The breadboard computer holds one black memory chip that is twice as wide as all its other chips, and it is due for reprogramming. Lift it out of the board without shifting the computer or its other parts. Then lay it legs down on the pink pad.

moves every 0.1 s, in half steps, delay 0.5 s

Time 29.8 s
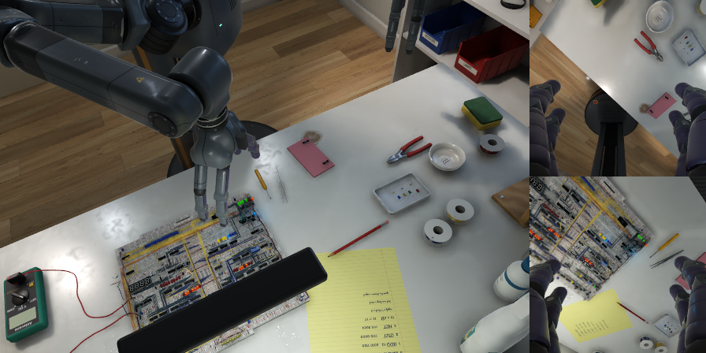C553 R464663369500600500533500594151t522413676i522587676m478587676r478413676e366583407 L567639460500600500467500406151t522588676i522412676m478412676r478588676e542590561

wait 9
Rt500501500i500499500m500499500r500501500 L500500500t500499500i500501500m500501500r500499500
R499500502500496500500t500509500i500491500m500491500r500509500 L498502496498502499500t500491500i500509500m500509500r500491500
R498502503500492500500t500512500i500488500m500488500r500512500 L492504490498504499500t500488500i500512500m500512500r500488500
R495506504500488500500t500511500i500489500m500489500r500511500 L485506482497506498500t500489500i500511500m500511500r500489500
R492510505500482500500t500508499i500490499m500490499r500510499 L478508470494510494500t500492500i500504500m500504500r500496500
R490512508500474500500t500505500i500489500m500489500r500511500 L469512458493514493500i500504500m500504500r500496500
R488514512500468500500t500505500i500489500m500489500r500511500 L463516449491516492500t500504501i500505501m500505501r500495501
R487516511500464500500t500506500i500488500m500488500r500512500 L462518447489516491500t500495502i500520502m500520502r500480502
R487516511500464500500t500508500i500489500m500489500r500511500 L464518448489516491500t500499500i500501500m500501500r500499500
R488516512500466500500t500508500i500489500m500489500r500511500 L462518447489518491500t500490500i500512501m500512501r500488501
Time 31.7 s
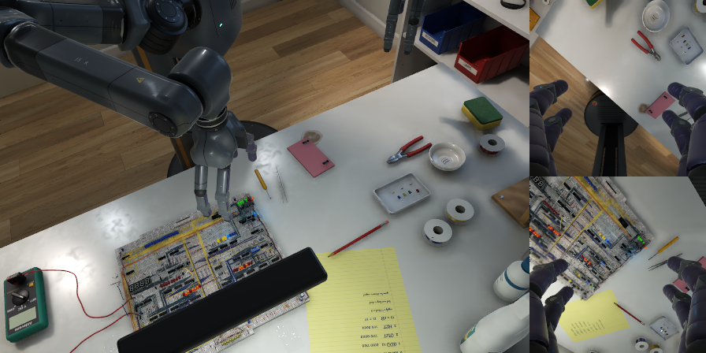C553 R464664370500600500528500596133t522424676i522576676m478576676r478424676e366584408 L565640457501600499464499407133t522576676i522424676m478424676r478576676e542591561

R488516512500466500500t500508500i500488500m500488500r500512500 L464518448489518491500t500501498i500491498m500491498r500509498
R487516511500464500500t500509500i500488498m500488498r500512498 L462520447489518491500
R487518511500464500500t500509500i500488493m500488493r500512493 L464520448489518491500
R489516510500466500500t500509500i500488486m500488486r500512486 L464520448488518493500e495500478
R489516510500466500500t500509500i500487482m500487482r500513482 L464520448488516493500r500501500e495502478
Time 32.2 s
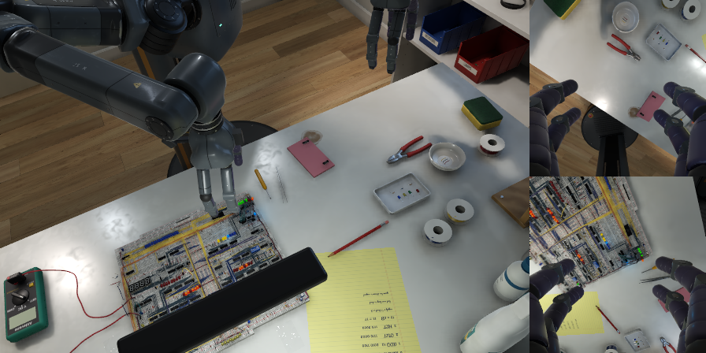C553 R461668372500600500498500600106t522434676i522559676m478559676r478441676e362586409 L556644444508599490451495413114t522571678i522437678m478437678r478563678e541591555

R488518512500466500500t500511493i500489486m500489486r500511486 L463520449489516491500
R488518512500466500500t500512488i500490493m500490493r500510493 L463520449489518491500
R489516510500464500500t500512483i500498498m500498498r500502498 L464522448489518491500
R489518510500464500500t500512486i500496500m500496500r500504500e488514504 L464522448489516491500
R488518509500466500500t500510491e490514505 L464522448489518491500
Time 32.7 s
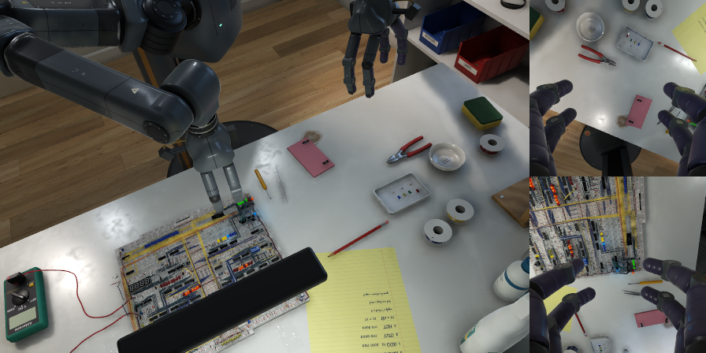C553 R457672375500600500464500593074t522447676i522540669m478540669r478460669e359589411 L546650428513597478436492424123t522571676i522429676m478429676r478571676e540593549

R489518507500466500500t500508497e491510506 L463522449489518491500
R489518510500464500500t500496505i500497499m500497499r500503499e494508506 L465524450489516491500
R491518511500464500500t500500501i500489495m500489495r500511495e492508505 L465524450488518493500
R490518508500466500500t500501499i500500499m500500499r500500499e492508505 L466524449488518493500
R490520508500466500500t500509495i500496499m500496499r500504499e494508506 L467524450489516491500
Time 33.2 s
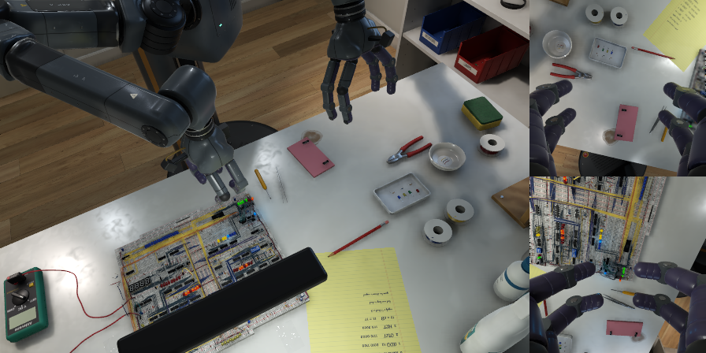C553 R454677378500600500435500576044t522466659i522529656m478529656r478471656e356591413 L536656413516593467424491436124t522571676i522428676m478428676r478572676e538595540

R492520509500466500500t500503498i500506503m500506503r500494503e495508504 L465526450489518491500
R492518509500466500500i500504502m500504502r500496502 L465526450489518491500
R490518508500464500500 L467526450489518491500
R491520506500464500500 L467528450488516493500
R491520506500466500500 L466530451488516493500
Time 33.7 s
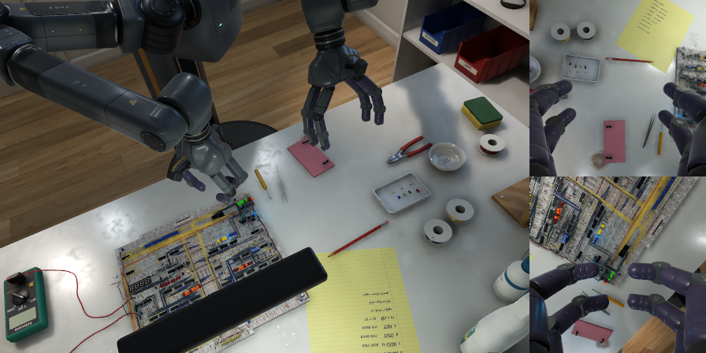C553 R451683380500600500413500550031t522470658i522520653m478520653r478480653e354594415 L526662399517588455413492451124t522571676i522428676m478428676r478572676e536598532

R493520507500466500500 L466530451489518491500
R493522507500466500500 L468532452489518491500
R494520506498466499500 L468534452489518491500
R494520506498466499500e493510503 L470536456489516491500
R494518506500468500500e496512500 L473536460488516493500
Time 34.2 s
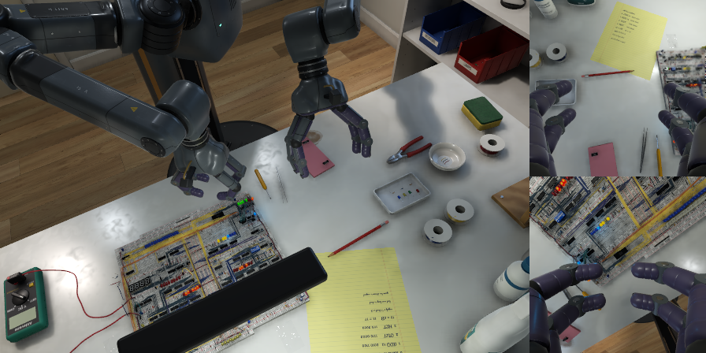C553 R449688383500600500402500518033t522474656i522526656m478526656r478474656e352596416 L516669384516582445406495466124t522571676i522428676m478428676r478572676e532604523

R495518504500472500500 L477532465490514494500
R496516502500474500500 L481530470491512495500
R498512503500478500500 L484530476491510495500
R498510503500482500500 L488526481494510494500
R498508503500486500500 L491520488495508497500
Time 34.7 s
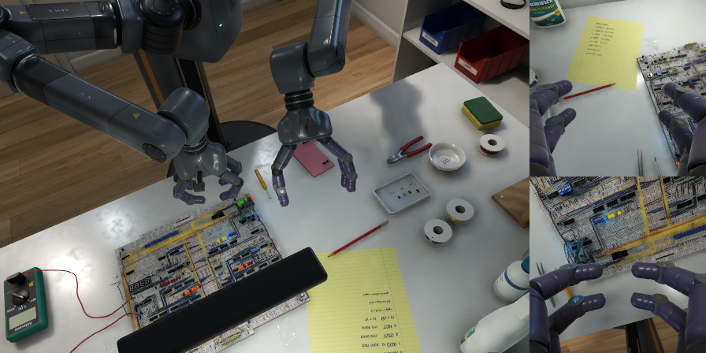C553 R447694384500600500401500485033t522474656i522526656m478526656r478474656e351597417 L507679371512575435402501483124t522571676i522428676m478428676r478572676e528611514

R499508502500490500500 L494516491497504498500
R499504502500494500500 L494512494497504498500
R498502499500496500500 L498508496
hold
hold
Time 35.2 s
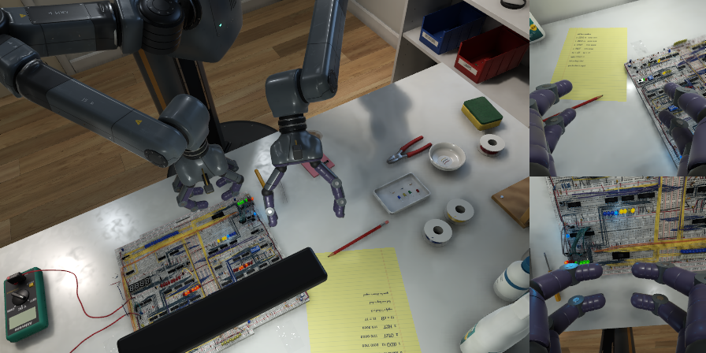C553 R446698385500600500407500462033t522474656i522526656m478526656r478474656e351598417 L502687362508570429400506494124t522571676i522428676m478428676r478572676e524618509

hold
hold
R499508502 L497508501
R498518503 L496518502
R496524502500498500500 L493524503
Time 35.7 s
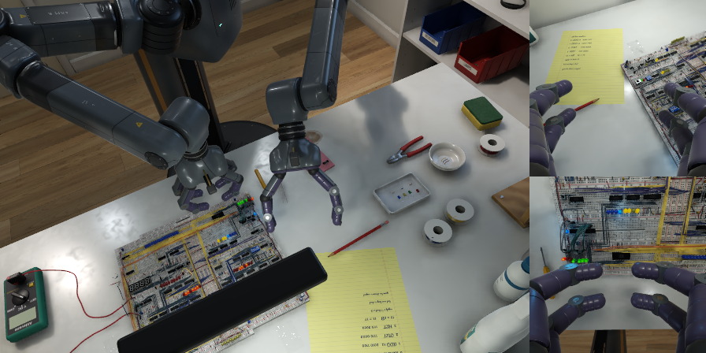C553 R446700385500600500410500457033t522474656i522526656m478526656r478474656e351598416 L500690361507568427400507497124t522571676i522428676m478428676r478572676e524620508

R495526501 L493526503500498500500
R492528502e503508495 L492528505
R495528501 L492528505
R496524502 L493524503
R496520502499498502500 L496520502e499516497
R497518501 L499518502e503522499
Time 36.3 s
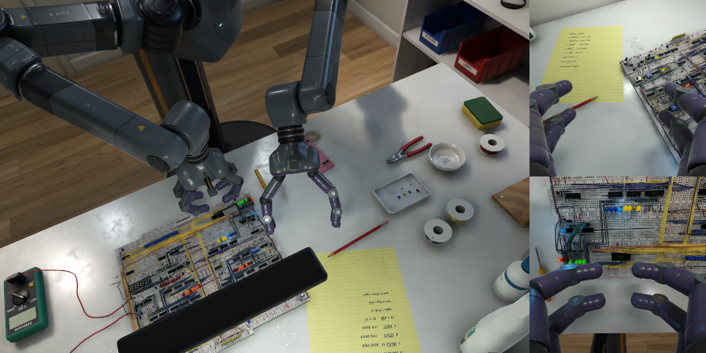C553 R446703385500600500410500456033t522474656i522526656m478526656r478474656e352598416 L500693361507568427400507497124t522571676i522428676m478428676r478572676e523621508

R500514500 L500516500e502520501
R500512500 L500512500e500512500
R500510500 L499510502e498508499
R500508500 L500508500e498504499
R499508502 L500508500e498506499
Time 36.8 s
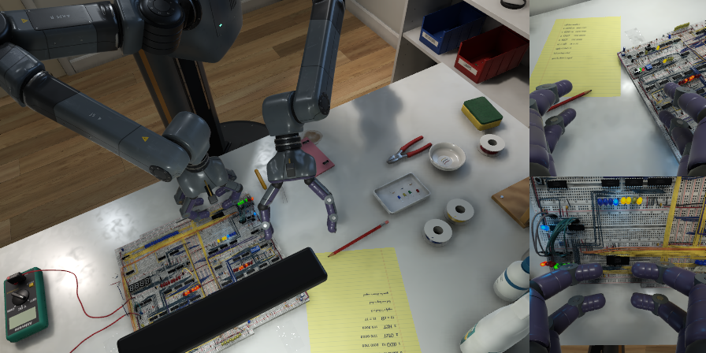C553 R444710386500600500411500455033t522474656i522526656m478526656r478474656e353599414 L498700362507568427400507496124t522571676i522428676m478428676r478572676e523624507

R499508502 L500510500e498504499
L502512501e500508500
R502504501 Lr500501500
hold
hold
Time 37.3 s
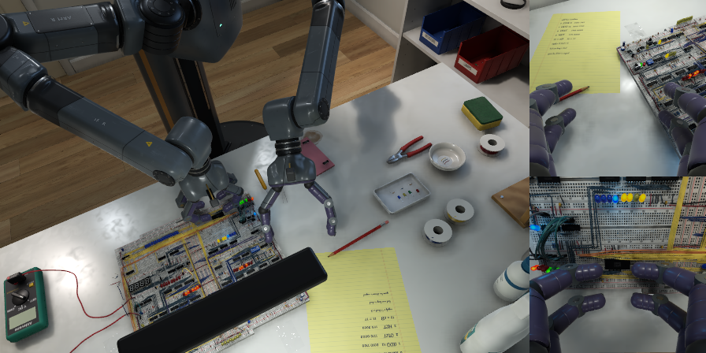C553 R444713385500600500411500455033t522474656i522526656m478526656r478474656e354599412 L498704362507568427400507496124t522571676i522428676m478428676r478572676e523627507

Rt500499501
Lr500502500
R500500500 L500510500501500494500
R500498500t500504501i500497501m500496500r500504500
R502498501t500505500i500495500m500495500r500505500
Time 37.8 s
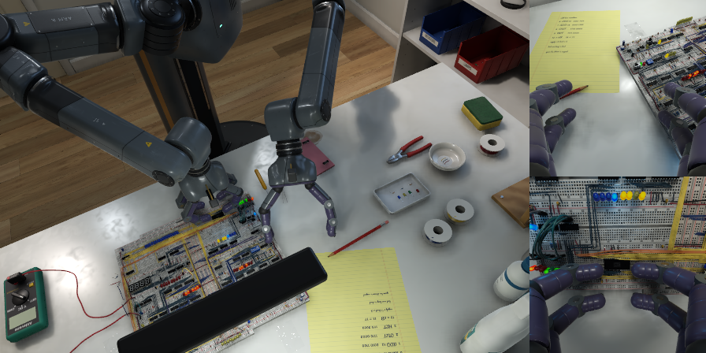C553 R444714386500600500411500455032t522475655i522526655m478526656r478474656e353600412 L498704362506568427400505496124t522571676i522428676m478428676r478571676e523629507

Rm500495500r500505500
Rt500498500i500495500m500495500r500505500 Lr500502500
Ri500500499m500495500r500505500
Rm500495500r500505500
R501500498m500495500r500505500 Lr500503500
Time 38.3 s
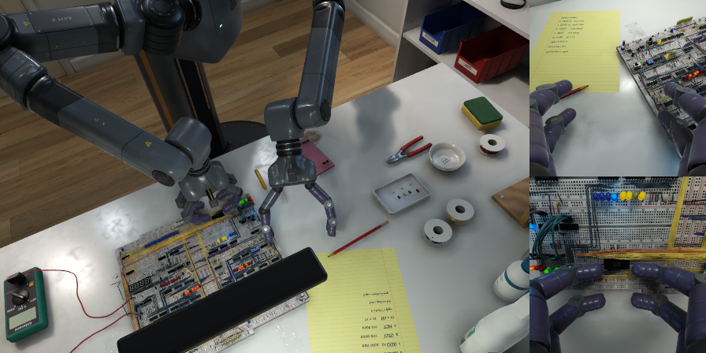C553 R444714386500600500411500455032t522475656i522526656m478526656r478474656e353600413 L498704362506568427400505496124t522571676i522428676m478428676r478571676e523629507

Rm500495500r500505500
Rm500495500r500505500
Rm500495500r500505500
Rm500495500r500505500
Rm500495500r500505500
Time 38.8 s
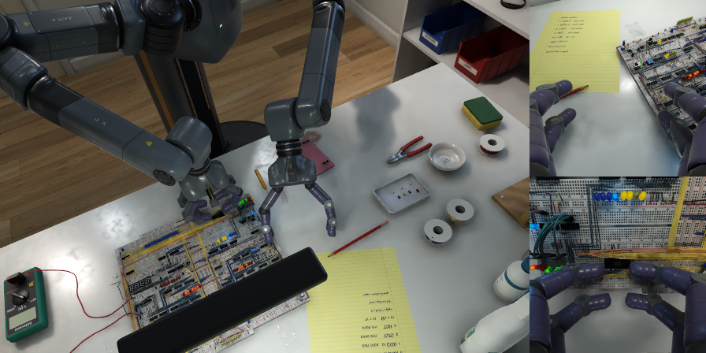C553 R444714386500600500411500455028t522476656i522523656m478518656r478482656e353600412 L498704362506568427400505496124t522571676i522428676m478428676r478571676e523629507

Rm500495500r500505500
Rt500508498i500494498m500495497r500505497
Rt500507500i500497501m500497500r500503500 Lr500504500
Rt500508500i500496501
Rt500505498i500495498m500494497r500506497 L500510500
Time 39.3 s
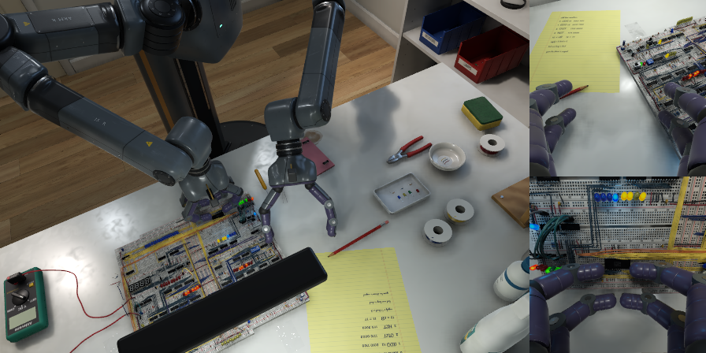C553 R444714386499600500411499455029t522475656i522523655m478511656r478489656e353600412 L498704362506568427400505496124t522571676i522428676m478428676r478571676e523629507

Rt500509495i500487493m500488492r500512492
R498504499t500512492i500481489m500482487r500518487 Lr500503500
hold
Rt500514492i500479489m500481488r500519488
R498502499
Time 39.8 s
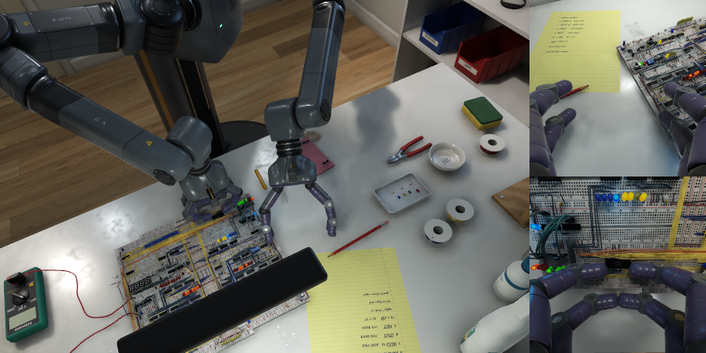C553 R444713386500600500411500455025t522479657i522523657m478508657r478492657e353600412 L498704362507568427400505496124t522571676i522428676m478428676r478571676e523629507

R498500499
hold
R498500499
hold
R498498499 Lr500504500
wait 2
R498496499
hold
R500494500
hold
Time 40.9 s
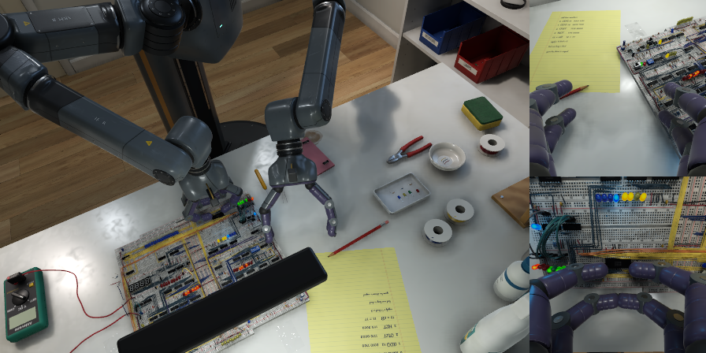C553 R444713386500600500411500455024t522480657i522523657m478507656r478493656e353600412 L498704362506568427400505496124t522571676i522428676m478428676r478572676e523629507

R500492500 Lr500503500
hold
R500492500
R501496498
R501496498
R500494500
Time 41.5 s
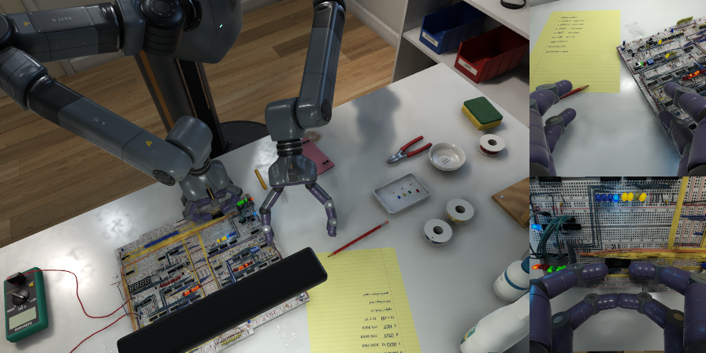C553 R444713386499600501411500455024t522480657i522523657m478507656r478493656e353600412 L498704362506568427400505496124t522571676i522428676m478428676r478572676e523629507

R500492500
R498492499
R500492500 Lr500503499
R500492500
R501494498
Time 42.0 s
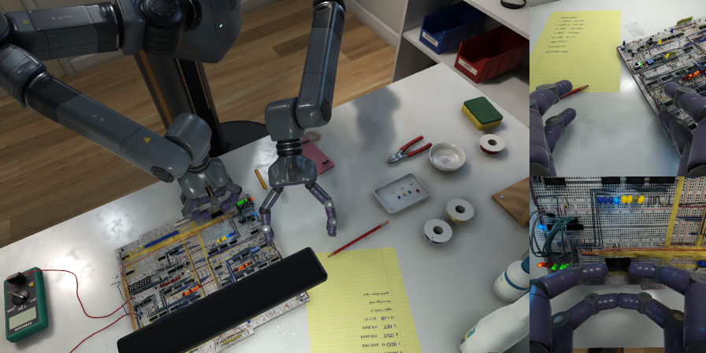C553 R444711386499600500411499455024t522480657i522523657m478507656r478493656e353599413 L498704362506568427400505496124t522571676i522428676m478428676r478572676e523629507

R501498498
hold
hold
R500496500 L501500503
R500492500 L503486507
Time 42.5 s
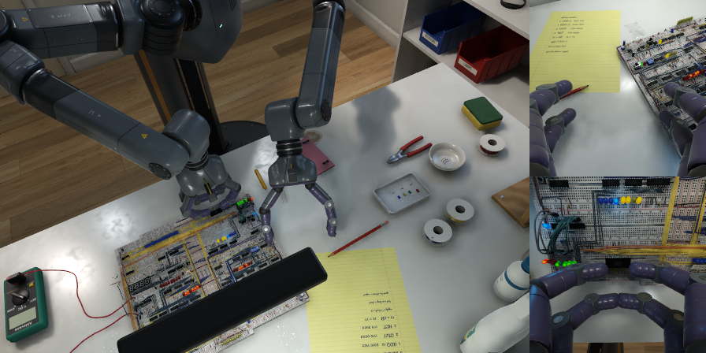C553 R444708386499600500411499455024t522480657i522523657m478507656r478493656e352599415 L498704362506568427400505496124t522571676i522428676m478428676r478572676e523629507

R500488500 L513464517500500496500r500502500
R500484500 L525448532r500499500
R501482503 L543444549r500498500
R501482503 L552448560
R500482500 L558456566
R500480500t500514492i500479487 L559464569
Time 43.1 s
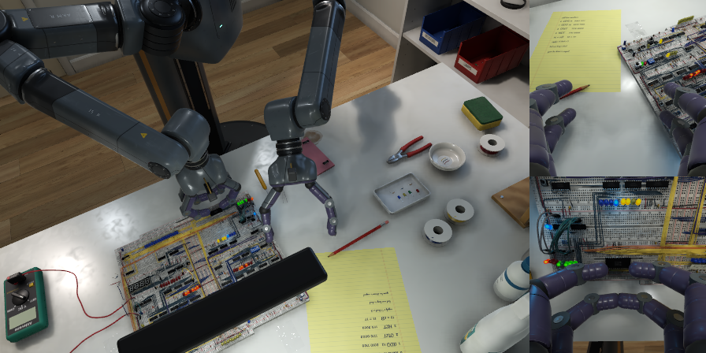C553 R444708386499600500411500455024t522480657i522523657m478507656r478493656e352598415 L498703362507568427400506496124t522571676i522428676m478428676r478574675e523628508

R503480502 L560468571
R512478507 L560472574
R531472519 L562476575
R550468533e516512463 L562478575
R570474547 L562482575
